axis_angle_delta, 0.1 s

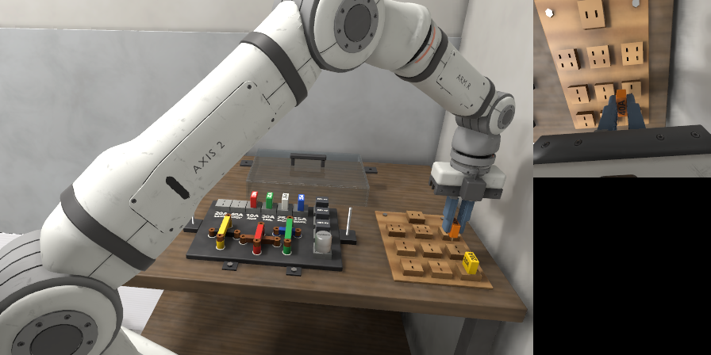R 616 -351 69, 0 1 -100, 36 -93 0, 13. Base. Camera -94 -317 458, 80 42 -43, 47 -88 1

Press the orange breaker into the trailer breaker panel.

position: -0.6 4.9 2.0; rotation: 0.25 0.75 0.61 0.1; gripper: 0.0
base: 0.0 0.0 0.0
